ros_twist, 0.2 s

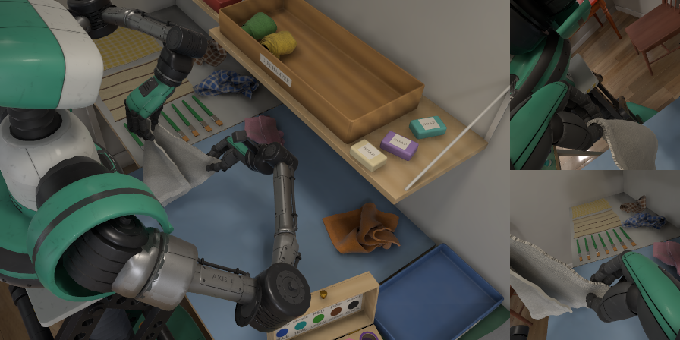R 344 69 203, -66 35 -67, 48 88 -1, 1, tips 16 42 122, 21 58 125, 4 58 124, -13 54 122, -27 57 110. L 229 120 351, 1 0 -100, 99 -12 1, 0, tips 17 -43 123, 21 -57 125, 4 -55 124, -12 -52 122, -27 -54 109. Base. Camera -26 -653 1092, 38 55 -75, 83 -56 1

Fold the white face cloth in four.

right_twist: {linear: {x: 0.010, y: -0.036, z: 0.021}, angular: {x: -0.20, y: -0.36, z: -0.03}}
right_gripper: {position: 0.000}
right_thumb: {thumb_x: 0.000, thumb_y: 0.000, thumb_z: 0.000}
right_index: {index_x: 0.000, index_y: 0.000, index_z: 0.000}
right_middle: {middle_x: 0.000, middle_y: 0.000, middle_z: 0.000}
right_ring: {ring_x: 0.000, ring_y: 0.000, ring_z: 0.000}
right_little: {little_x: 0.000, little_y: -0.007, little_z: 0.000}
left_twist: {linear: {x: -0.044, y: 0.006, z: -0.034}, angular: {x: -0.02, y: 0.05, z: -0.48}}
left_gripper: {position: 0.000}
left_thumb: {thumb_x: 0.000, thumb_y: 0.000, thumb_z: 0.000}
left_index: {index_x: 0.000, index_y: 0.000, index_z: 0.000}
left_middle: {middle_x: 0.000, middle_y: 0.000, middle_z: 0.000}
left_ring: {ring_x: 0.000, ring_y: 0.000, ring_z: 0.000}
left_little: {little_x: 0.000, little_y: 0.000, little_z: 0.000}
cmd_vel: {linear: {x: 0.000, y: 0.000}, angular: {z: 0.00}}
